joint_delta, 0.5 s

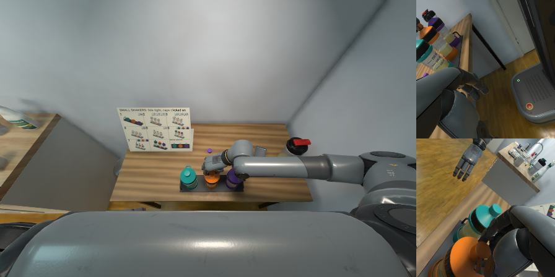R joints 36 57 -83 125 49 -36 -11, 334 -19 1001, 1 2 -100, 1 100 2, 18, tips 16 28 123, 25 66 125, 6 60 124, -14 43 56. L joints -22 81 -62 96 -7 24 14, 131 362 866, -1 0 -100, -25 97 1, 80, tips 17 2 124, 28 -95 125, 6 -95 125, -17 -96 121. Torso joints 909. Base. Head 0 58. Camera 118 0 1649, 53 0 -85, 0 -100 0

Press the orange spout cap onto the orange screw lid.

R499500499500498498501503t500499500i500501500m500501500r500500500 L500500500500500500500501t500500500i500500500m500500500r500500500 B500500500
